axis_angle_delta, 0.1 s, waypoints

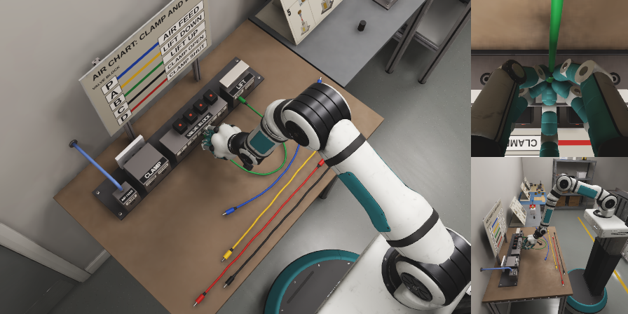R 703 -47 908, 68 0 -74, 60 59 55, 7, tips 0 -13 146, 16 -2 147, 6 8 145, -6 8 145, -10 -4 145. Base. Camera 240 367 2264, 25 -28 -93, -75 -66 0

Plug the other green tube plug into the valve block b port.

position: 0.2 0.0 0.1; rotation: -0.16 -0.40 0.90 0.9; gripper: 0.0; thumb: 0.0 0.4 -0.2; index: -0.8 -0.1 -0.3; middle: -0.3 -0.2 -0.2; ring: 0.3 -0.4 -0.2; little: 0.3 0.2 -0.2
base: 0.1 0.0 0.0
